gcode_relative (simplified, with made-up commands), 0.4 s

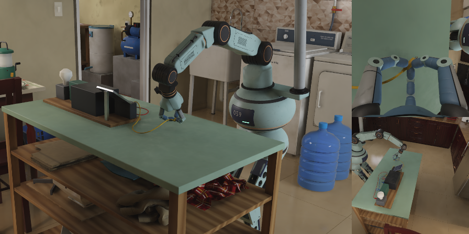R 522 45 44, -46 -25 -85, -78 56 26, 10, tips 0 -14 132, 10 5 131, -12 8 133. Base. Camera 1652 1353 565, -63 -73 -28, -76 65 3

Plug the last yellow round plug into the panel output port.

G91 G1 X-23.6 Y-33.0 Z18.3 A1.0 B-2.2 C-16.6 S0.0
M100 (thumb) 0.0 1.0 -1.3
M100 (middle) 0.8 -2.5 -1.6
